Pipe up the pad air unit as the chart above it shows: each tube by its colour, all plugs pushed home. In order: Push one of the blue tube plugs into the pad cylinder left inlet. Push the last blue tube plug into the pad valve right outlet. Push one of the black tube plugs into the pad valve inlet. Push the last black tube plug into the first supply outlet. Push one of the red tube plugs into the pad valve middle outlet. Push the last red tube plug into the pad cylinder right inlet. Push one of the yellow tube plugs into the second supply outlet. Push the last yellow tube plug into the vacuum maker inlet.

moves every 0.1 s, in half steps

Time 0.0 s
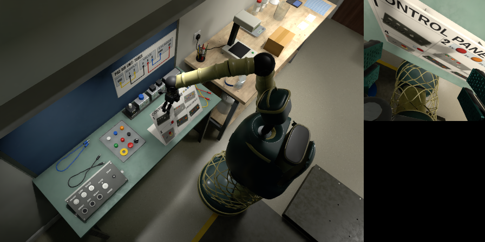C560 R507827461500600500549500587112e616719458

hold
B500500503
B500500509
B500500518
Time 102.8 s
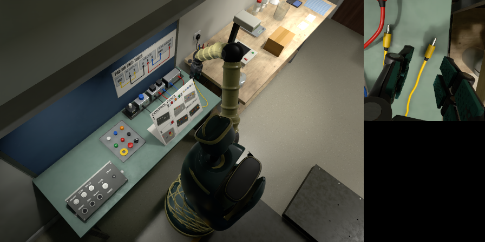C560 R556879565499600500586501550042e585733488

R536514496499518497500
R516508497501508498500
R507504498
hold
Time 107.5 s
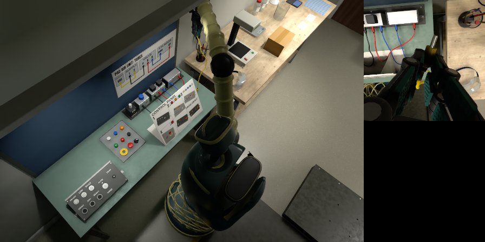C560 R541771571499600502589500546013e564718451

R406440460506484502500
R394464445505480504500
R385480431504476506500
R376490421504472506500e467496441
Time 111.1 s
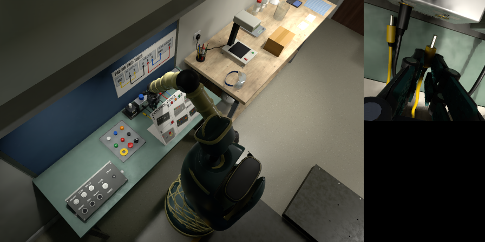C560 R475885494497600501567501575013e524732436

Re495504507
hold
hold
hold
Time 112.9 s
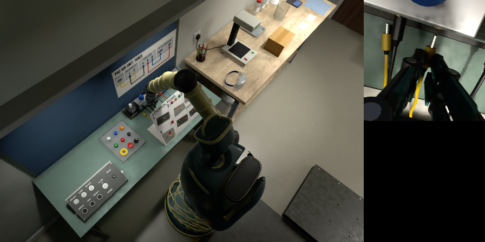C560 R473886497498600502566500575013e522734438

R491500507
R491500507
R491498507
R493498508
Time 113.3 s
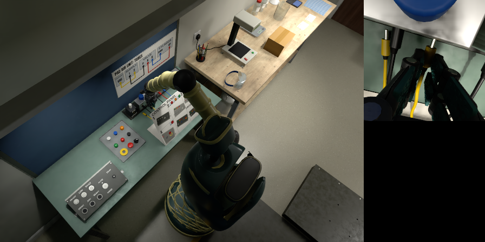C560 R471886498498600501566500575013e521735439

R490500509500500500500
R490500509
R490500509
R490500509
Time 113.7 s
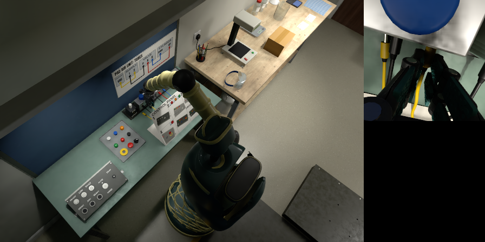C560 R469886500499600501566500575013e520736440

R488500510
R487500512
R484502513
R487502512
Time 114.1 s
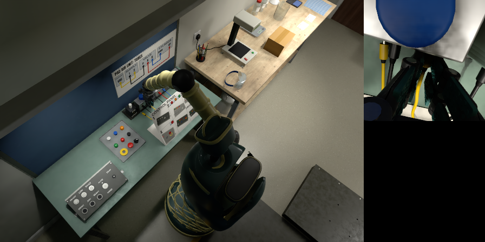C560 R468886501499600500566500575013e519737440

R500500500502500501500
R500502500
hold
hold
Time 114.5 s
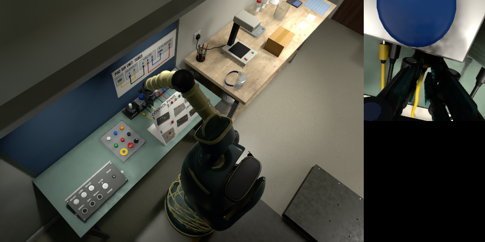C560 R468886501499600501566500575013e519737440

hold
hold
R500502500
R503502499
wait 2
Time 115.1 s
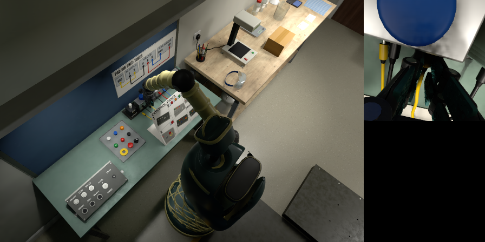C560 R468886501499600501566500575013e519737440

R503500499500502500500
R503500499500502500530
hold
R501500498500500500500
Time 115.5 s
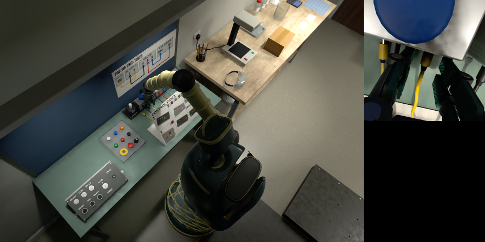C560 R469886501499600501567500575043e519736440

hold
R500498500
R501492498
R501480492
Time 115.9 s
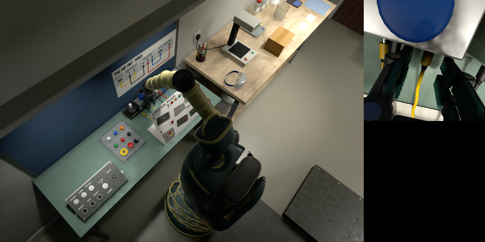C560 R469885500499600501567500575043e520736439

R500468483
R492464469500502500500
R482470452499506497500e510484463
R474486443499506497500e511488483
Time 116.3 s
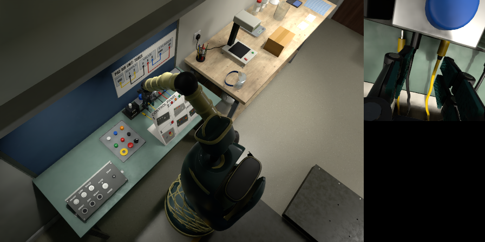C560 R466879493499600501568499573043e522733433

R473504441499506497500e507494498
R479512454498504499500e499502497
R485512471498502499500
R492506486
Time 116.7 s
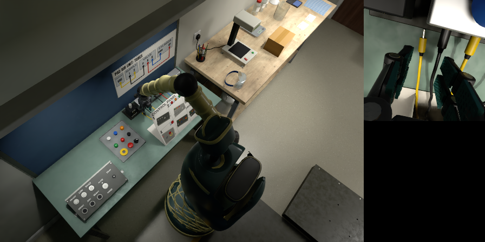C560 R462881485500600501570499571043e522733431

R498502495
hold
R500500500
hold
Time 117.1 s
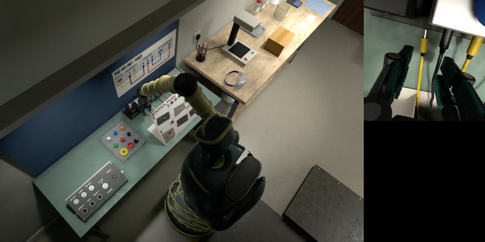C560 R462881484500600500570499571043e522733431

R500500500500500500481
hold
hold
hold
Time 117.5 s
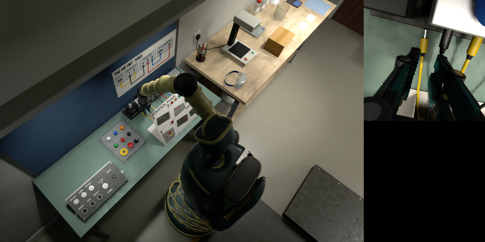C560 R462881484500600500570499571024e522733431

Re508496514
Re521492536
Re528492551
R500500500e531494554
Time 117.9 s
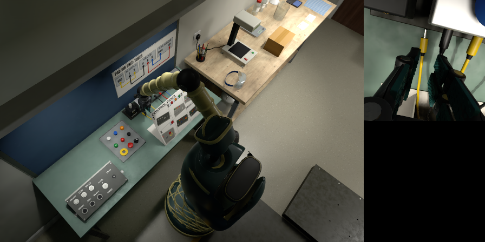C560 R462881484500600500570499571024e525732437

Re530496556
Re530498556
R500498500e530500556
Re530502556
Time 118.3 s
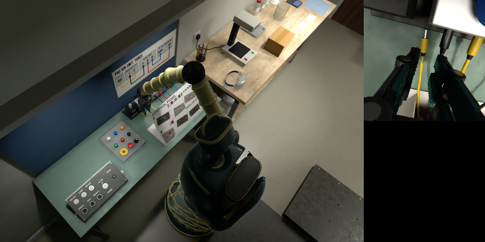C560 R462881484500600501570499571024e532731449

Re529504554
R498502495503496497500e510506530
R493506491507492494500e488506498
R488508487510490491500e472506472
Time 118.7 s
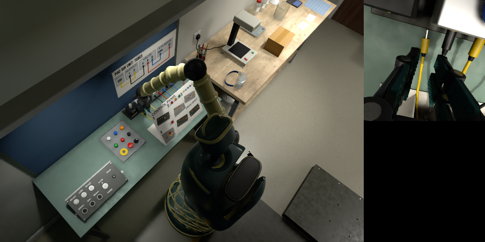C560 R461882483503600504567495574024e534732455

R488508487510488491500e465506463
R494514493507492494500e469508474
R500524500e477512493
R504534501e479516505
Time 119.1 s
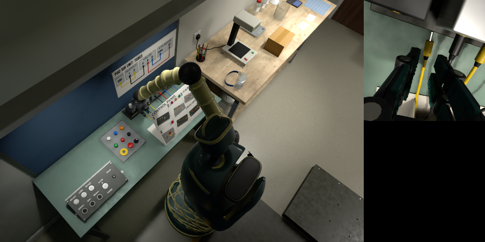C560 R460885482507599508564490576024e527734450

R503540503e478518509
R503540503e478520509
R503536503e480520507
R501526503e485514507
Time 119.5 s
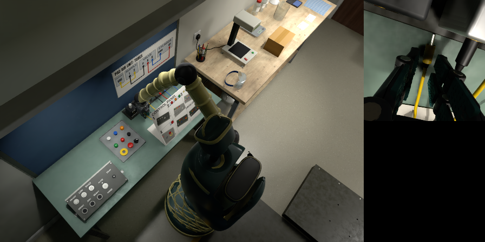C560 R461894483507599508564490576024e523738452

R502520501e487510506
R502514501e490508503
R500508500e496506500
Re498502499
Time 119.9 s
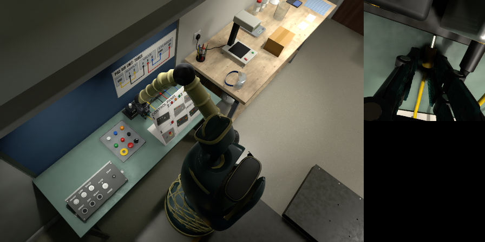C560 R461897483507599508564490576024e521740453

R500500500
hold
hold
R500500500500500500476
hold
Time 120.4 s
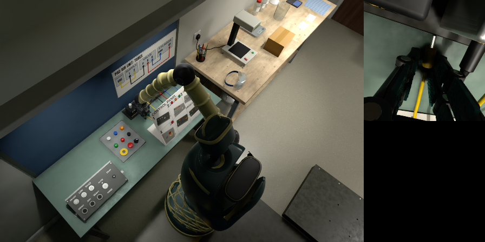C560 R461897483507599508564490576017e521740453

hold
hold
hold
R499494497
R500488496499500502500
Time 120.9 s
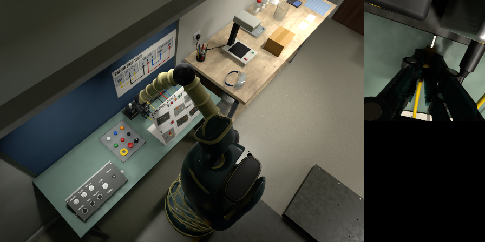C560 R461897483507599508564490576013e521740453

R498474489497500503500
R496460483496502505500
R486452474496502505500
R478454462494504504500
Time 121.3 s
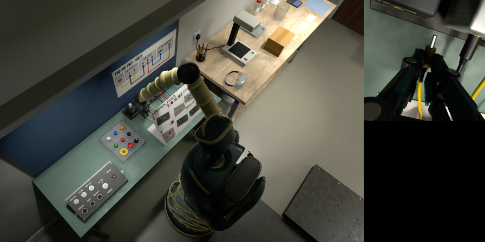C560 R459889479503600506565494576013e526735452

R472470460493504506500
R471492463493504506500
R476506474
R484508485497500503500
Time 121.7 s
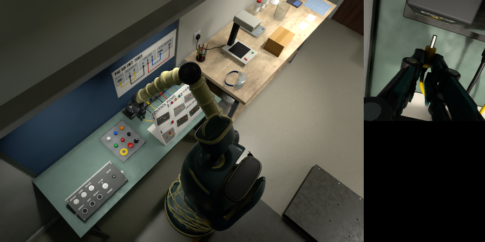C560 R454886472500600502567498574013e527735450

R492504493
hold
hold
hold
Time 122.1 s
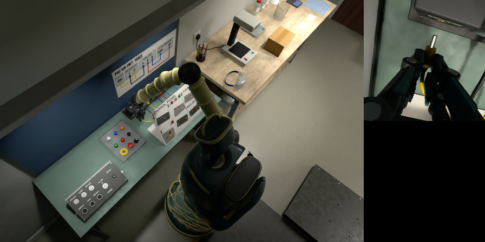C560 R453886471499600501566500575013e527735451

R497500501
R496500505498502499500
R493500506
R493500506
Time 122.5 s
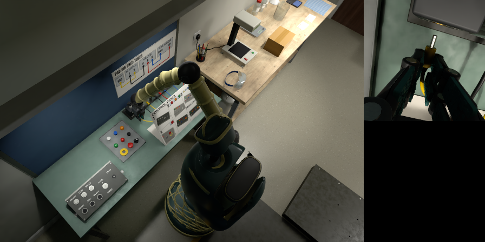C560 R452886472500600500567500574013e526736453

R494500504499500497500
R494500504
R493500506500500500500
R493498508
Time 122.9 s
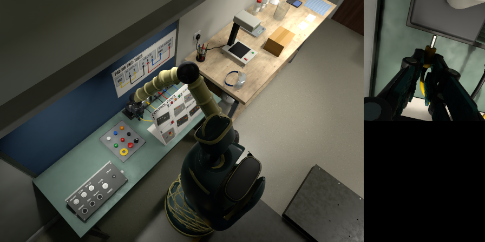C560 R451887473501600500567500574013e526737454

R493498506
R492500505
R491500507
R491500507
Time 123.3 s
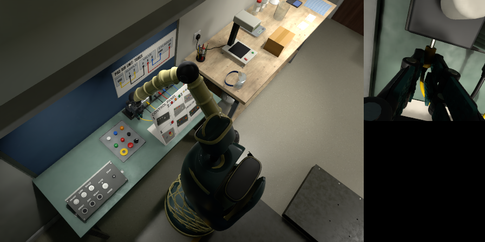C560 R450887474501600499567500574013e525737454

R488500510e500506513
R484500513e498506510
R497502501500500500500e500498496
R497502501501500503500
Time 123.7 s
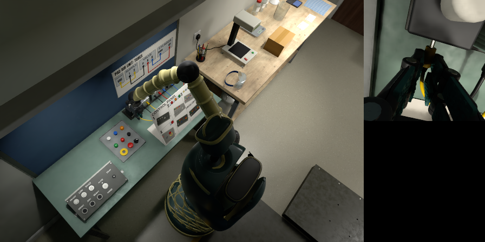C560 R450886474502600498567500574013e525738456

hold
hold
hold
hold
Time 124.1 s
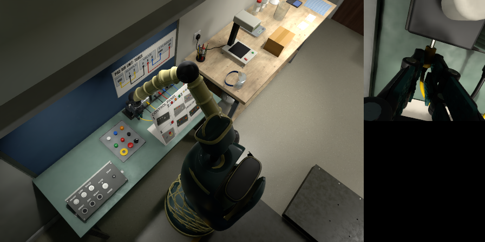C560 R450887474502600499567500575013e525738455

R499498502501502503500
R500498500
hold
R500498500502500501500
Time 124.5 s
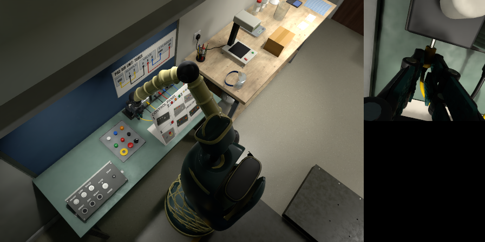C560 R450887474500600499567500574013e525737455

hold
hold
R501500496
R505500493
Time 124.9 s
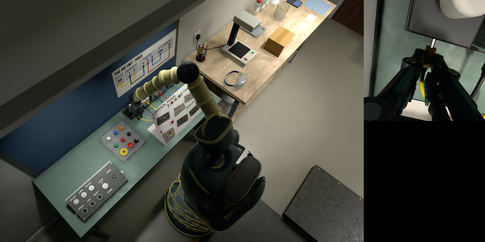C560 R450886474500600500567500574013e525737454

R507500492
R507498494
R500498500
R494498504
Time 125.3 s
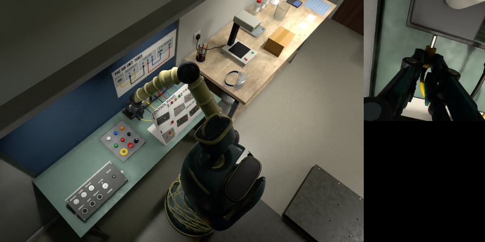C560 R451886473500600500567500574013e526736453

R493500508502500501500
R493500508
R492500505
R491500507
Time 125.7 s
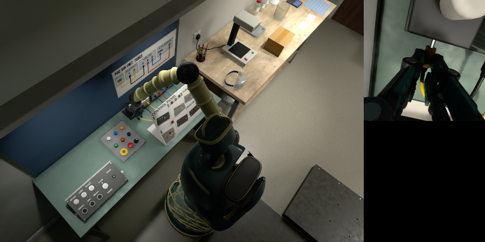C560 R449886474500600501567499574013e525737454

R490500509499500502500
R489502511
R490502509
R490502509
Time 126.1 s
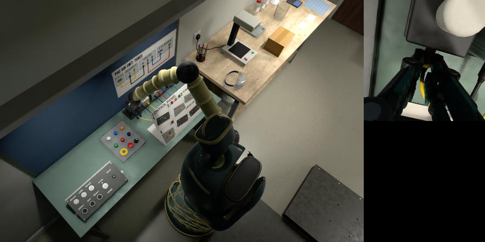C560 R448886476499600500567500575013e525738455

R488502510
R487502512
R487502512
R487502512
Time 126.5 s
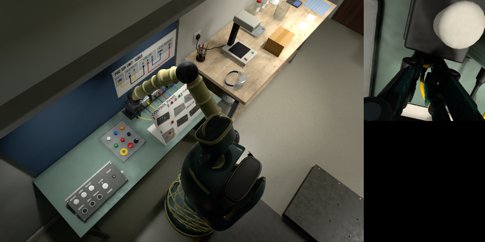C560 R447886477500600500567500574013e524739456

R484502515
R497502501
hold
hold
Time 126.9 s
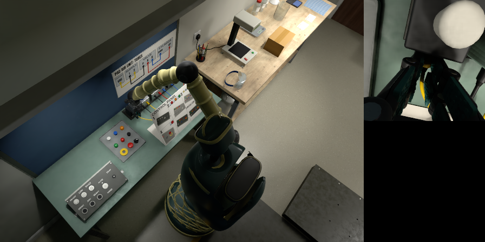C560 R447886477499600500567500574013e524738455

hold
R497500501500500500500
hold
hold
R500500500
hold
R501500498
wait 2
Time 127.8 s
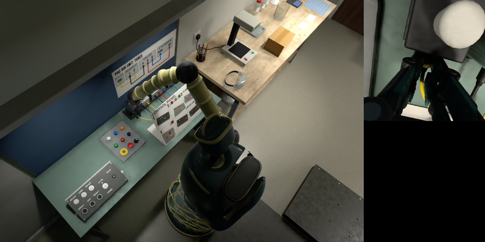C560 R447886477499600500567500574013e524738455

R501500498500500500514
R501500498500500500508
hold
R500500500
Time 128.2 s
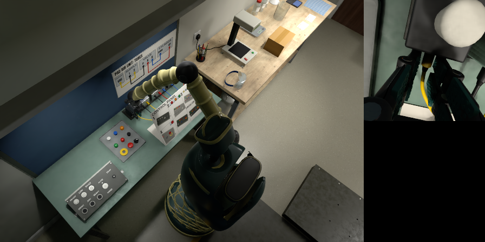C560 R447886476500600500567500574021e524738455

hold
hold
R500500500500500500479
hold
hold
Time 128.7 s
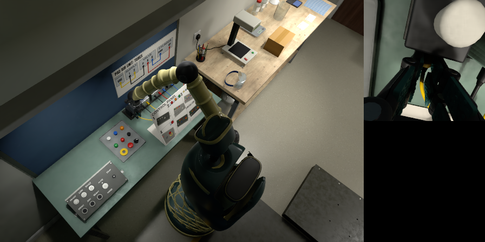C560 R447886477500600500567500574013e524738455

hold
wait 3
R497500503
R493500506
R490500509
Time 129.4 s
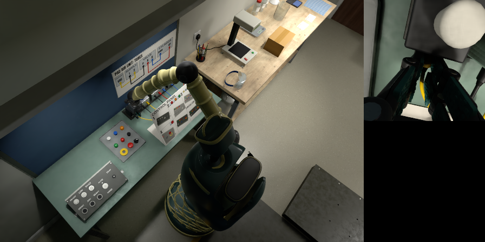C560 R447886477500600500567500575013e524739456

R488500510
R484500513
R497502501502500501500
hold
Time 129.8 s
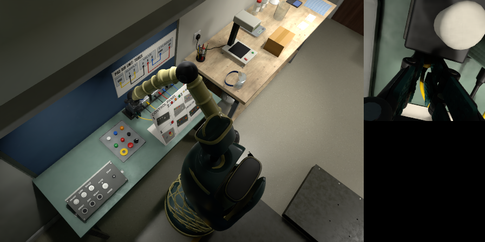C560 R447886477500600500566500575013e524739456

hold
hold
hold
hold
R499500502499502502500
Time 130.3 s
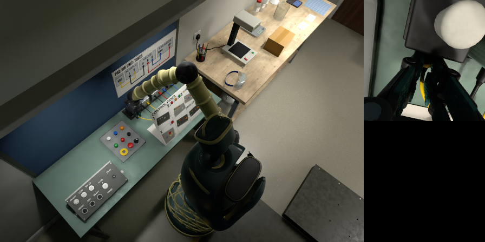C560 R447886477500600500566499575013e524739455

hold
R500500500
hold
hold
R500500500502500501518
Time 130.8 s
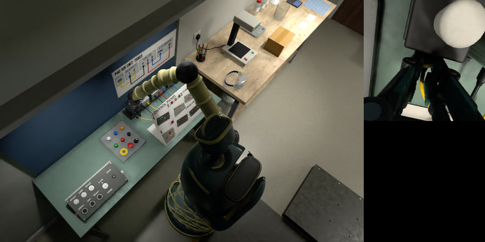C560 R447886477500600500567500574013e524738455

hold
hold
hold
R500496500
